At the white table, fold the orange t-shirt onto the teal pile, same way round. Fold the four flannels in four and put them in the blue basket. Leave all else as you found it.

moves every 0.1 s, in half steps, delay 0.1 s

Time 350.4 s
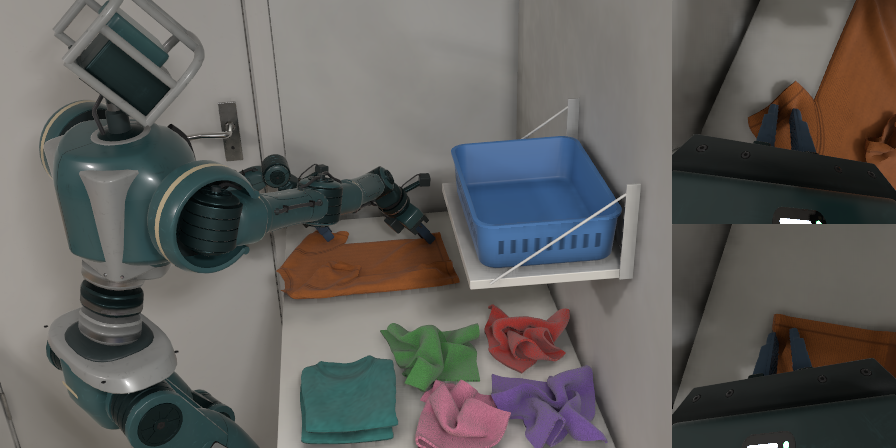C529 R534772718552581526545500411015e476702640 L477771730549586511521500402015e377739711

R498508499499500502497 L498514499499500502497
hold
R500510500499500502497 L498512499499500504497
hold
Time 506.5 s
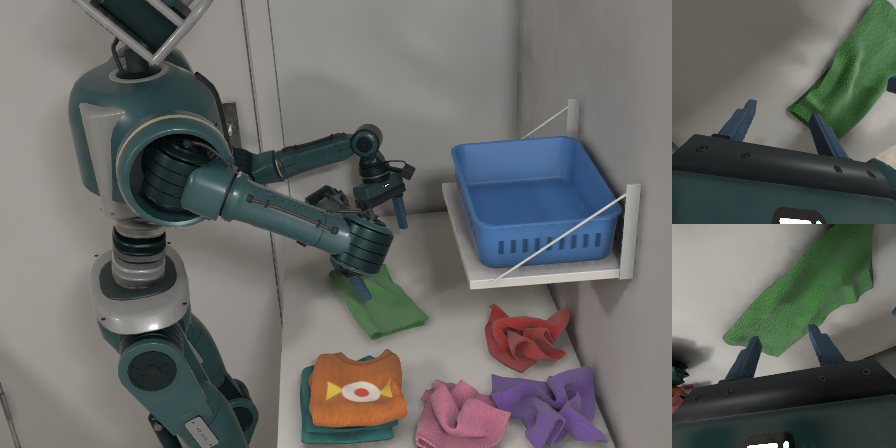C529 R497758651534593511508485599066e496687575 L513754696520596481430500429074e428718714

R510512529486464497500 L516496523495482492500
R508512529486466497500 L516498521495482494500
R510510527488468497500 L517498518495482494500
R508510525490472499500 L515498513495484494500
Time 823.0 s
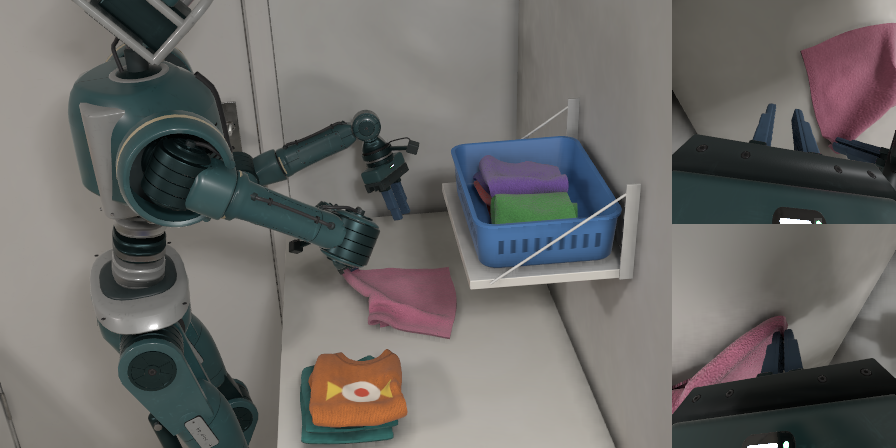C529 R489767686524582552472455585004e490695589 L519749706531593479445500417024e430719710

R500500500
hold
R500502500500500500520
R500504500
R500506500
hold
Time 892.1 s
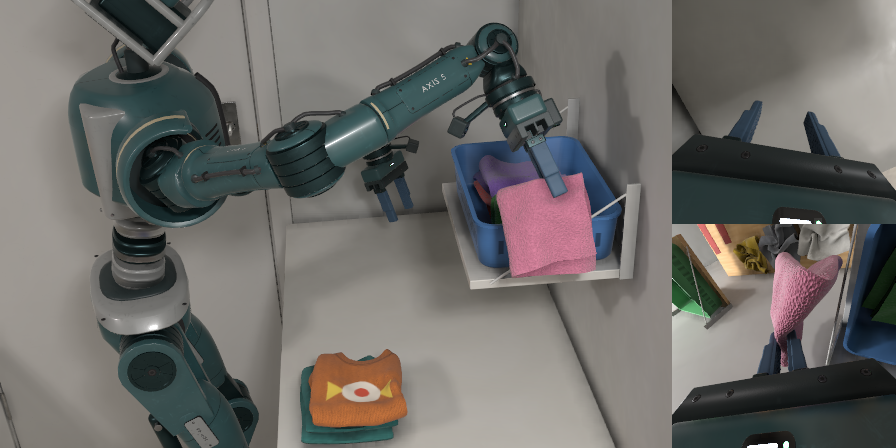C529 R563650529533577445504557582010e480628527 L519748707531593480445500417060e430718713

R508510541496502504500
R508510547496502502500
R508510547494502501500
R508512547496502504500
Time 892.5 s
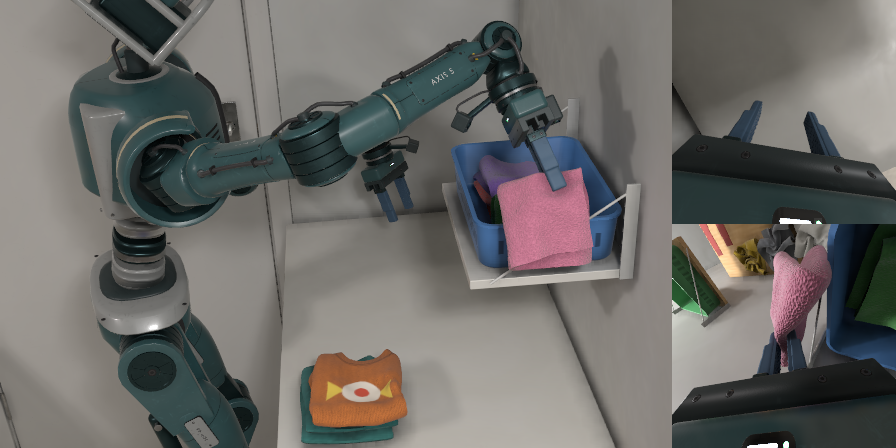C529 R565653539531575442504560580010e484627533 L519748707531593480445500417060e430718713

R508512547
R508512547500502502500
R506512547e517492532
R506514549
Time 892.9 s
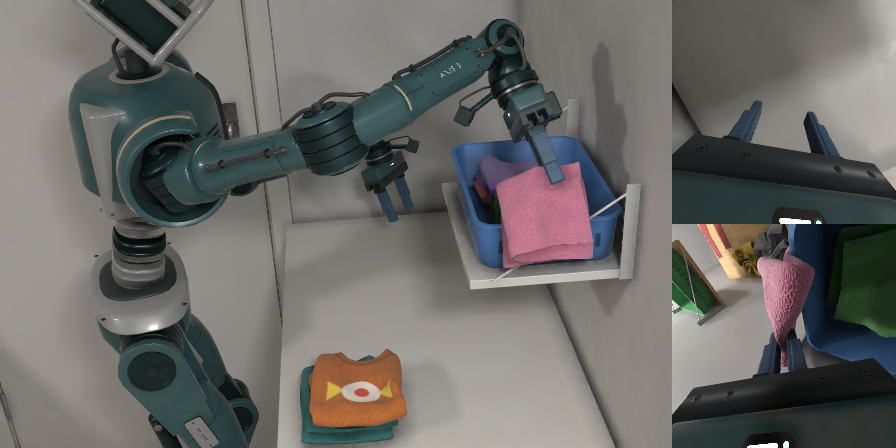C529 R566655549529576441504560580010e489626539 L519748707531593480445500417060e430718713

R506514549500500502500
R506518547
R506520547500502502500
R504522545
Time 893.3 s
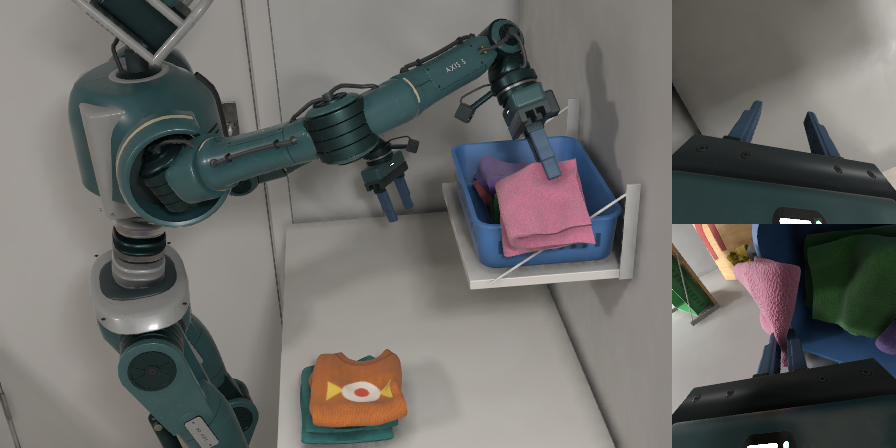C529 R568659559527576441504560580010e492626546 L519748707531593480445500417060e430718713

R504522543
R503518534500500502500
R502514524
R501508512
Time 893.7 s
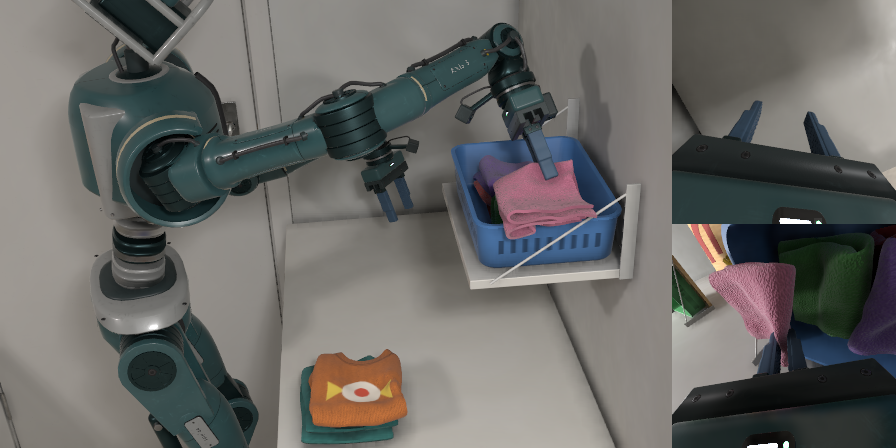C529 R568662565526576441503561580010e495628551 L519748707531593480445500417060e430718713

R502504504
hold
R500500500
hold
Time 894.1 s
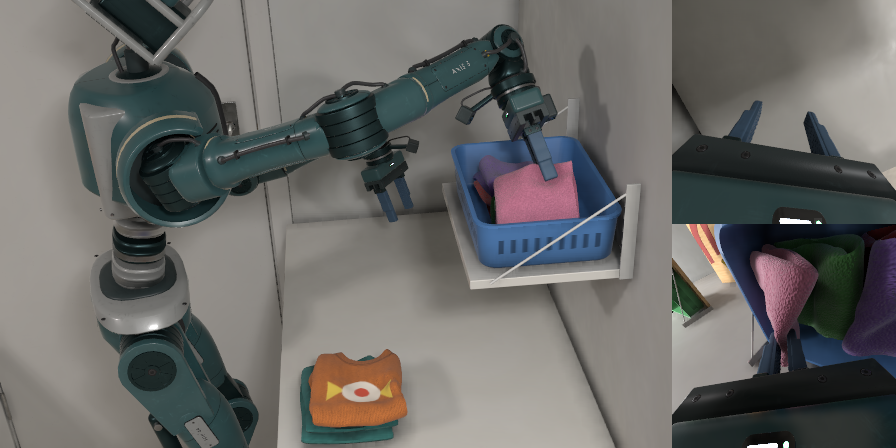C529 R568663566527576441503560580010e495628552 L519748707531593480445500417060e430718713

hold
hold
hold
hold
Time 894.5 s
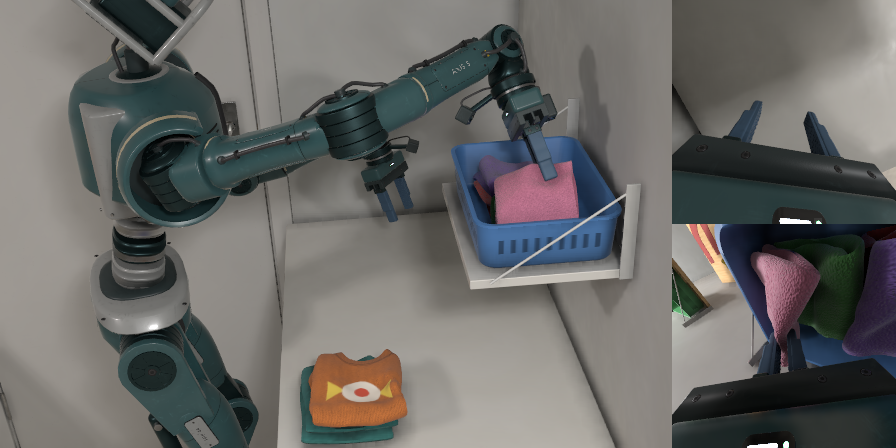C529 R568663566527576441503560580010e495628551 L519748707531593480445500417060e430718713

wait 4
R499504506
R501510514
R502516526502500500500
R501520532
R501520534
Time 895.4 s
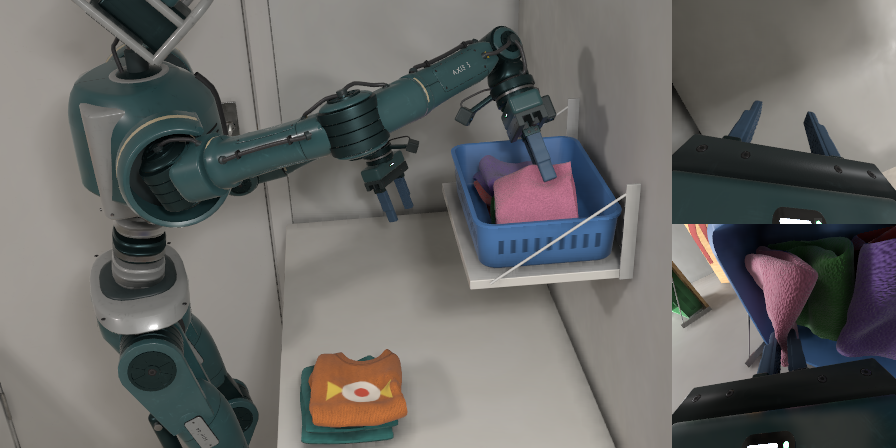C529 R568666570526577442503560580010e496629554 L519748707531593480445500417060e430718713

R501520534502500498500
R501520536506500499500
R499520536508500499500e505500516
R499514530508500501500
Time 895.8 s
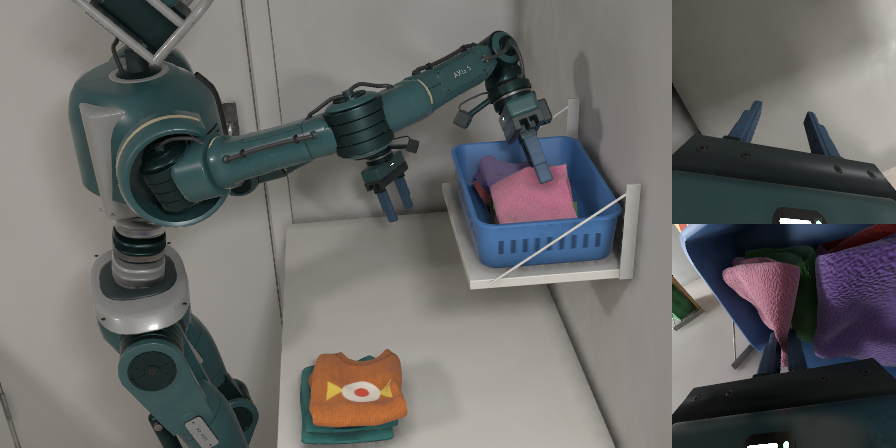C529 R568670577527579444504557582010e498630558 L519748707531593480445500417060e430718713

R498510522506500501500
R499506512
hold
hold
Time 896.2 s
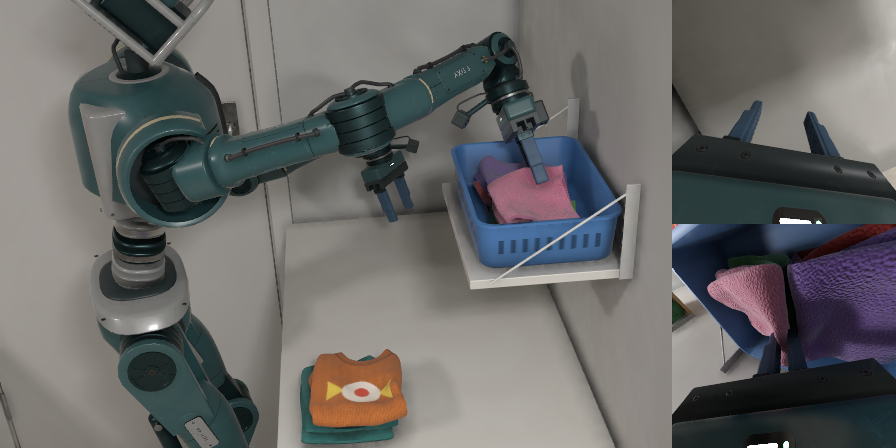C529 R568671580527580446504555584010e498631559 L519748707531593480445500417060e430718713

hold
R502502500500500500520
R502504498
hold
hold
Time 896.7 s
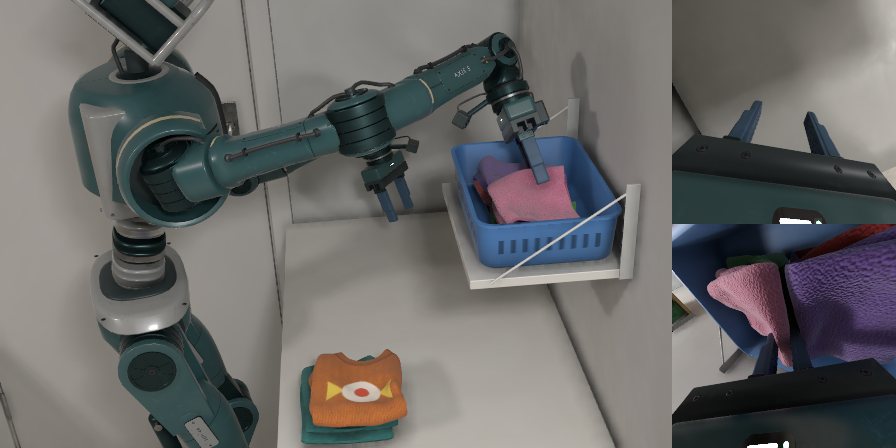C529 R568672580527580446504555584027e498631559 L519748707531593480445500417060e430718713

hold
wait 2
R497492508502500498500
R497482516504500498500
R494468520506500499500
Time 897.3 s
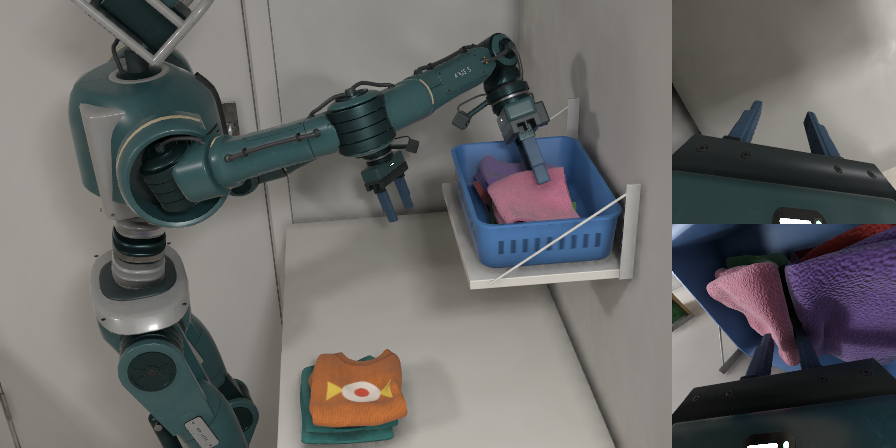C529 R568670582527581448504554584030e498630559 L519748707531593480445500417060e430718713

R492460519510500499500
R489454509518500500500
R488454499524498500500
R487456491528498498500
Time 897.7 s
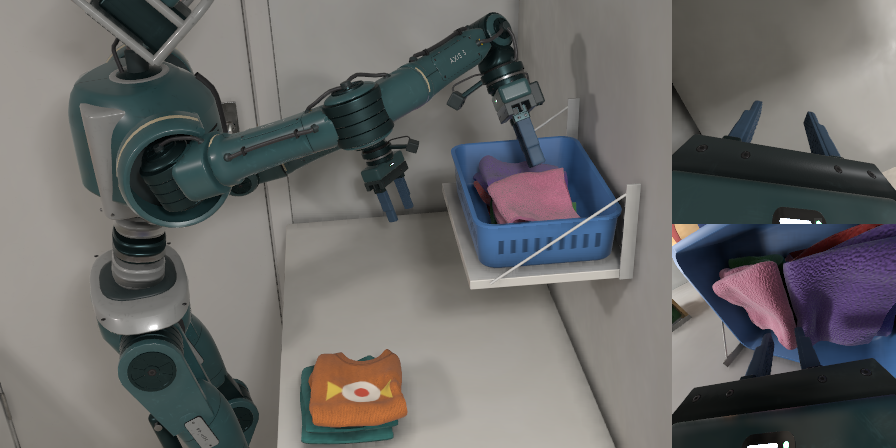C529 R566661584528586457504543590030e496627557 L519748707531593480445500417060e430718713

R485458489528498498500
R485458485528498500500
R484460481530498503500
R484462477530498503500
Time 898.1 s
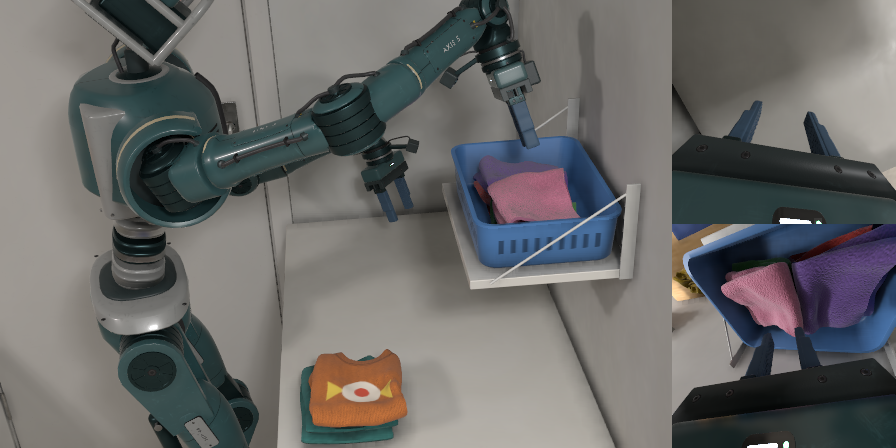C529 R563654582529592474503526596030e493625548 L519748707531593480445500417060e430718713

R484466475526498500500
R488472479522498500500
R491482483516500501500
R495490492
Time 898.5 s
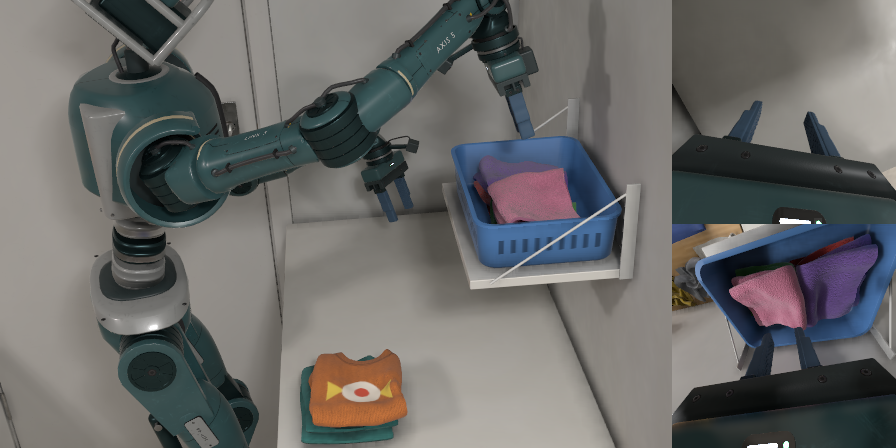C529 R560647577528596492501508600030e489626541 L519748707531593480445500417060e430718713

R498498496502500500500
hold
hold
R482502496502500496540e484500475
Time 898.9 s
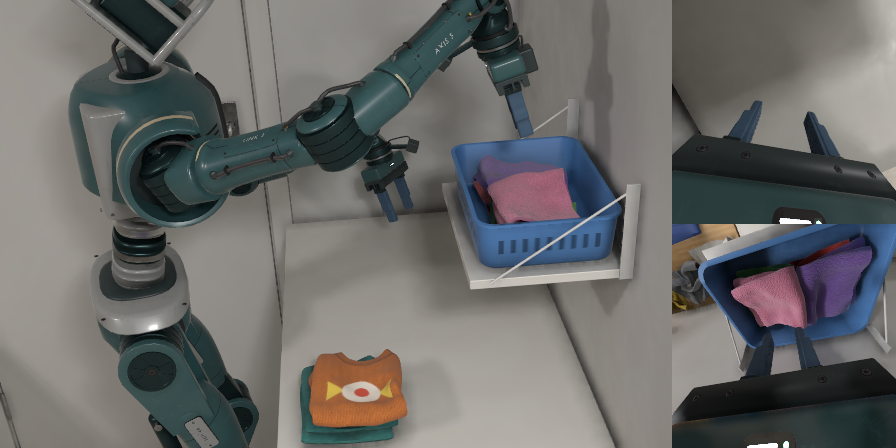C529 R560647576528596493501506600030e489626540 L519748707531593480445500417060e430718713

R462506493505498490500
R441510487510496483500
R427514486514496479500
R419520487514496477500
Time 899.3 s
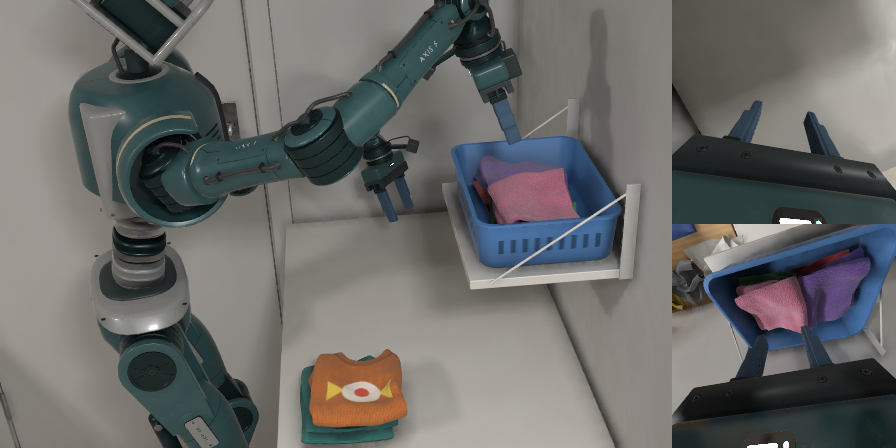C529 R549649574538592500500500600061e481631526 L519748707531593480445500417060e430718713

R416524491512496475500
R418530495510498475500
R420536495508500477500
R424542495506502476500
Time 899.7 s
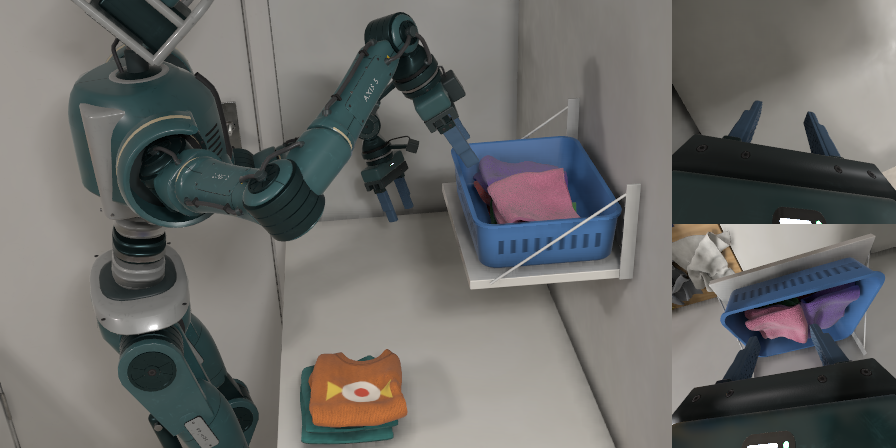C529 R532654572555583507498493600070e466641511 L519748707531593480445500417060e430718713

R428544498506502478500
R442540499506502482500
R460530499503500486500
R478516500
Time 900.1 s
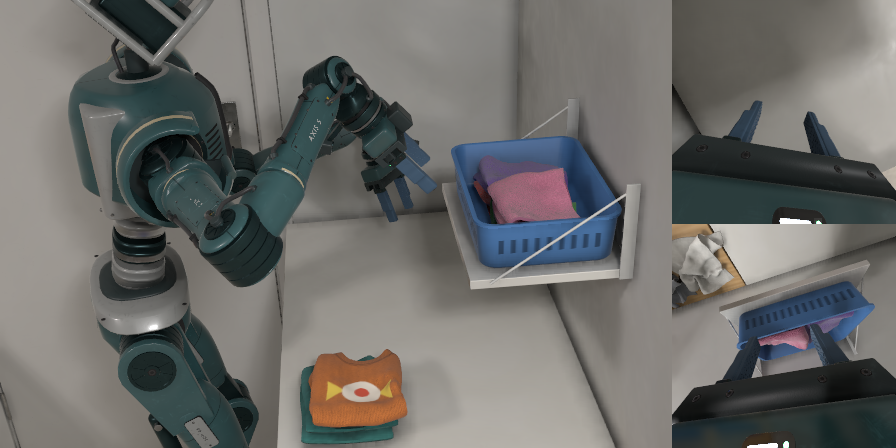C529 R521662572565575509498490599070e454649504 L519748707531593480445500417060e430718713

R492506501
hold
hold
hold
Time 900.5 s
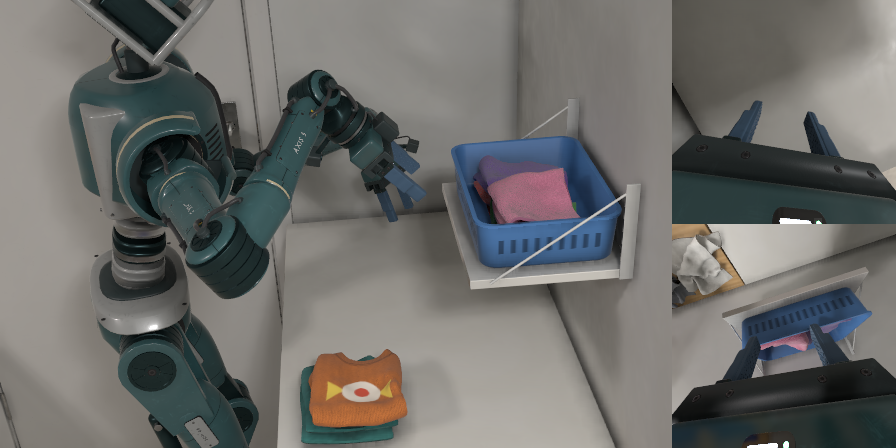C529 R519663572566574509497490599070e453650503 L519748707531593480445500417060e430718713

hold
hold
hold
hold
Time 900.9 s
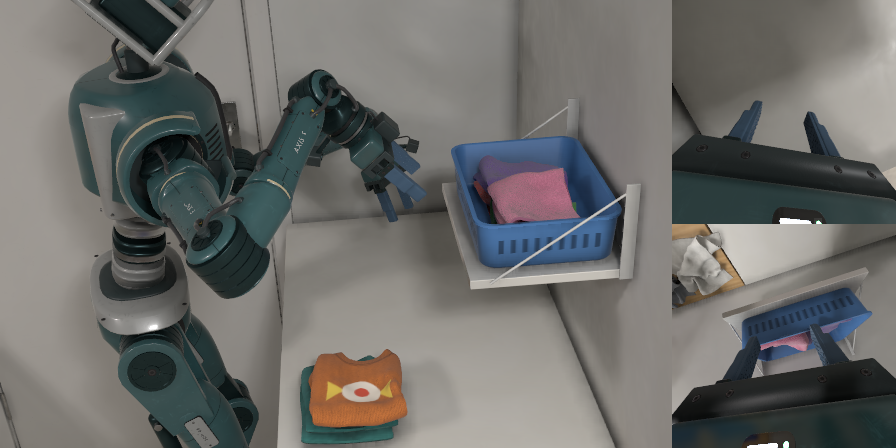C529 R519663572566574509497490599070e453650503 L519748707531593480445500417060e430718713

hold
hold
hold
hold
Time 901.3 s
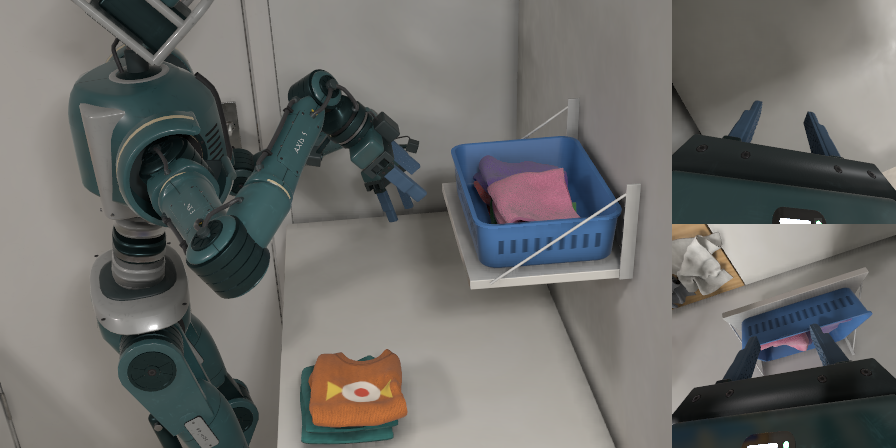C529 R519663572566574509497490599070e453650503 L519748707531593480445500417060e430718713

done
